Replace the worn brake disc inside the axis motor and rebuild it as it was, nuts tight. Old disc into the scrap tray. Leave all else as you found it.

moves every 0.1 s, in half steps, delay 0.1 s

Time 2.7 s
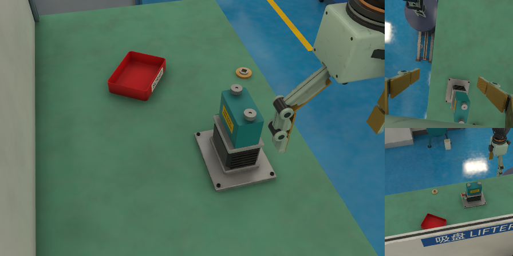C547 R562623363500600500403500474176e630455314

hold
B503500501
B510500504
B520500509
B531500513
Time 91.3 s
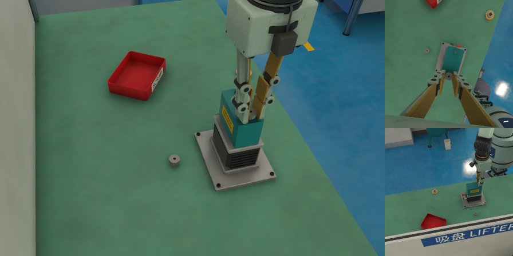C547 R533632390500600500589500546024e597451368

R500498500500420500500
R500498500500432500500
R500496500500464500500
R500494500
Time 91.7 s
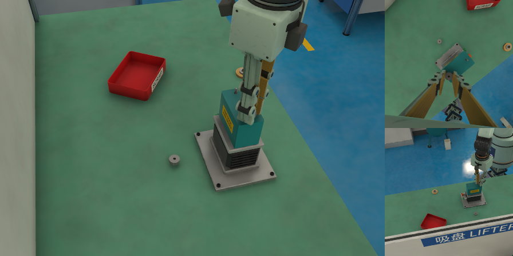C547 R533632390500600500553500585024e597451368

hold
hold
R500484500500506500500
R497468500500510500500
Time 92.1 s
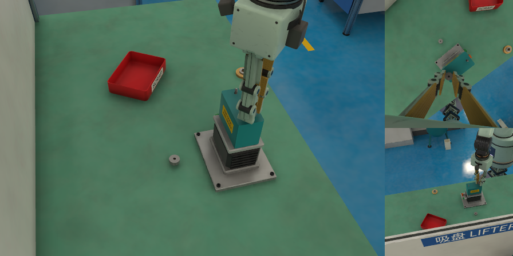C547 R533631390500600500553500585024e598451367

R485462497500516500500
R465474491500518500500
R442496487499520498500
R422516484500520500500
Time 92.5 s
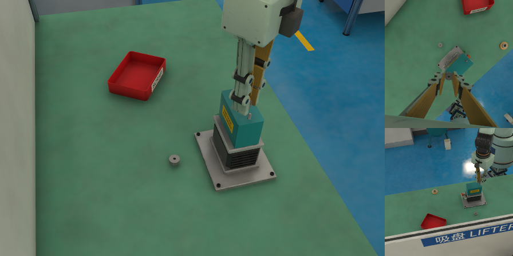C547 R528624389500600500563500578024e600448365

R414542483498522501500
R420556481500522503500
R429570487501522504500
R439578486501522504500
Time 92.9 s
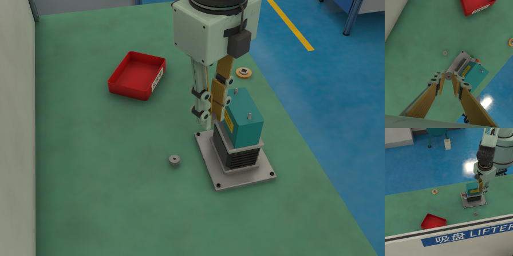C547 R511634385502600500575498566024e586459365

R449588489499522506500
R458594492499522506500
R469596496502522506500
R479596496501522504500
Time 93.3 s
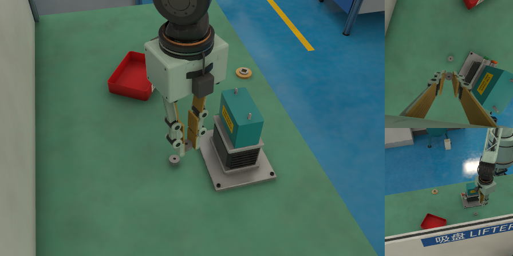C547 R500653383502600500585499553024e570473366

R488590497501520504500
R494580499501516504500
R500560500501510504500
R501544502
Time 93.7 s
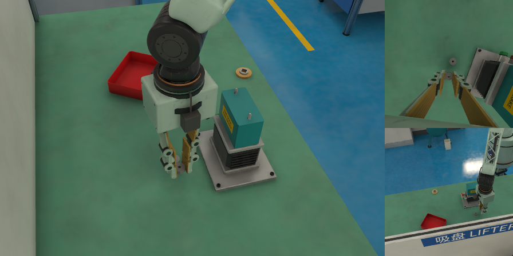C547 R498671383501600500591499541024e559486368

R503528500
R500518500
R500508500
hold
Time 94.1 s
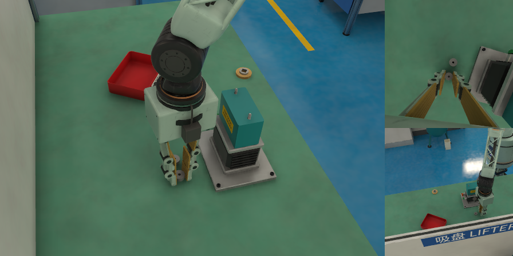C547 R498677383500600500592500540024e556490368

hold
R500500500
hold
hold
hold
R500500500500500500514
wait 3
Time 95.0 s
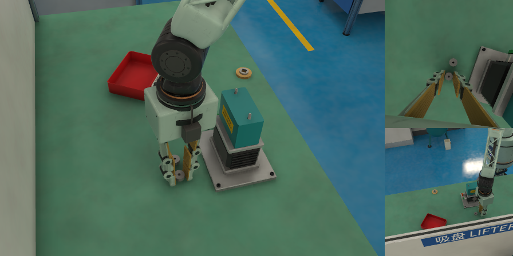C547 R498677383500600500592500540036e556490368

R500494500
R502478499
R502454499500502500507
R503424500
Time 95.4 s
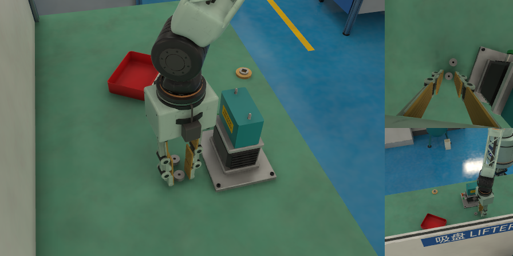C547 R498675383500600500592500540038e557489368

R504406502499504498514
R509396505499506498500
R513396507499506498512
R520398510500506497500
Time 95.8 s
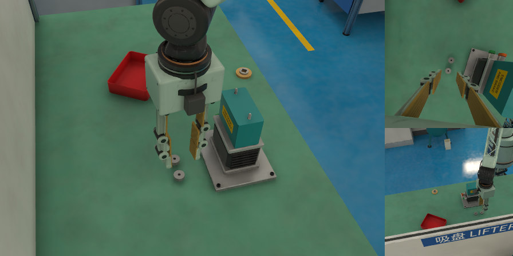C547 R499656383499600500593501537052e567476366

R527400515500506497506
R537406522499506498500
R550412529499506498507
R564426534500506497500
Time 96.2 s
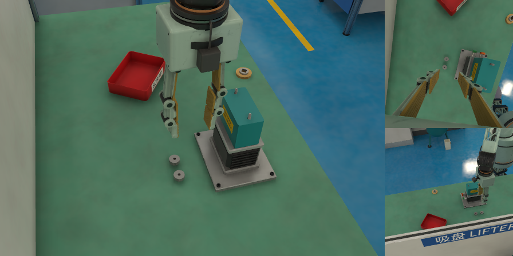C547 R505634386499600500594501533065e582462365

R573444539499506496500
R584470546499506496500
R583498545
R567528534500506497500
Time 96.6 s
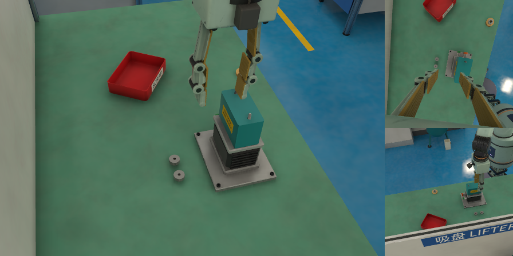C547 R520622394499600500596501529073e597451368

R544550524
R520568513
R505570504
R499568498
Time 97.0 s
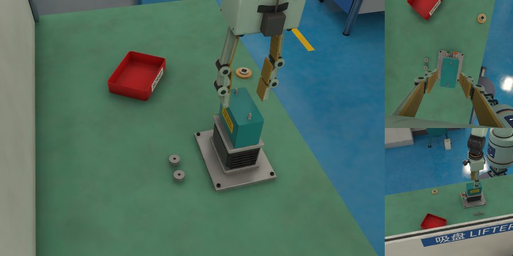C547 R531631400499600499596501527073e597452373

R500556500
R500540500
R500522500
hold
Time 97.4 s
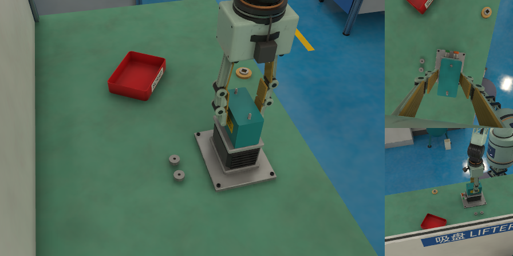C547 R530644400500600500596500527073e589459376

hold
hold
hold
R500500500500500500478
hold
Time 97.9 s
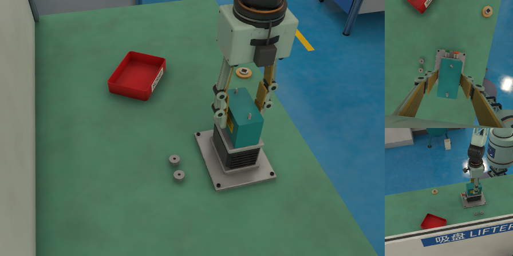C547 R530645400500600500596500527073e588460376

hold
hold
hold
hold
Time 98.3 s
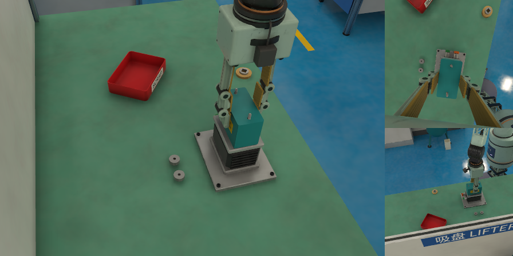C547 R530645400500600500596500527057e588460376

R500494500
R500478500500500500492
R500458500
R500444500
R500442500
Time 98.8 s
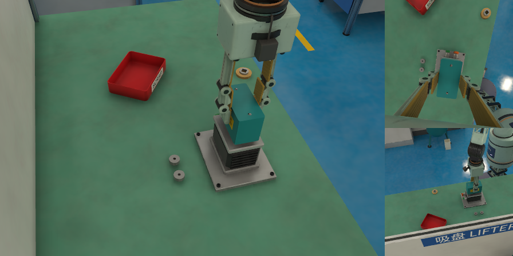C547 R530640400500600500596500527057e591457375

R500442500
R500442500
R500442500
R499442506
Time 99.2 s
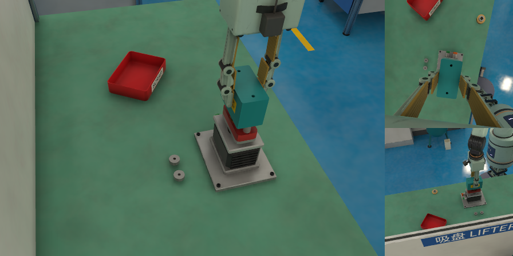C547 R530628400500600500596500527057e599451372

R496442518
R493448540
R487468568
R483494589
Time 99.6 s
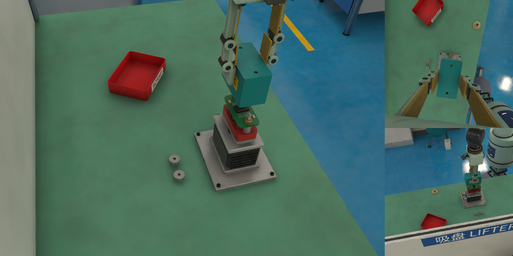C547 R530615404500600500596500527057e606446371

R481518600
R483530602
R483540599
R483546596
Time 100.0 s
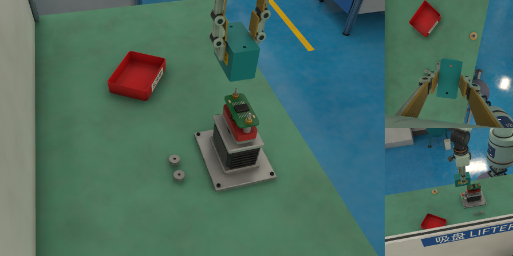C547 R526617424501600498596500527057e601453384

R483552592
R483556589
R485562585
R485568582
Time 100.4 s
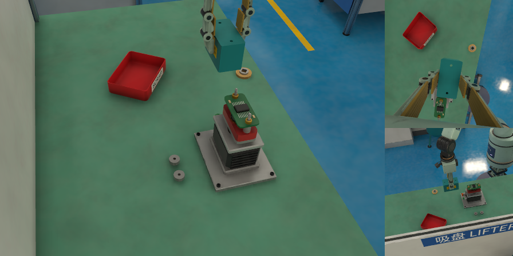C547 R522628444501600498596500527057e594464398

R487574578
R487580571
R488586563
R491590550
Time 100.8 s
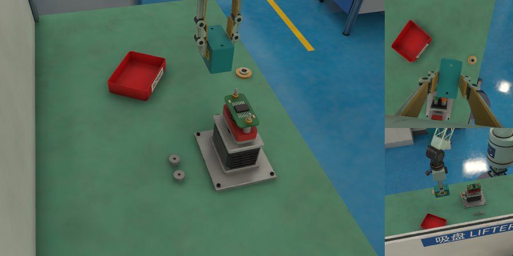C547 R519644461501600498596500527057e587478411

R494588535
R496580521
R496562508
R498544501
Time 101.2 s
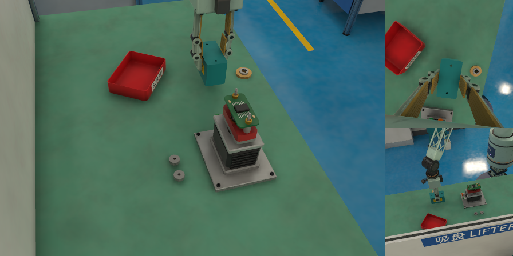C547 R518663470501600499596500527057e580492421

R500526497
R500514497
R500506497
hold
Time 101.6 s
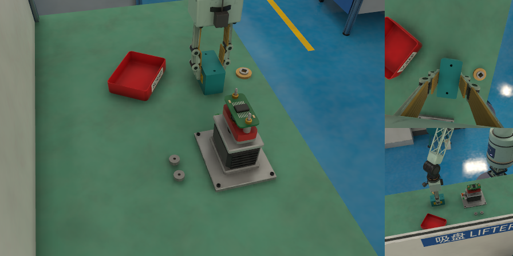C547 R518670470500600500596500527057e578496422

hold
R500502500500500500514
hold
hold
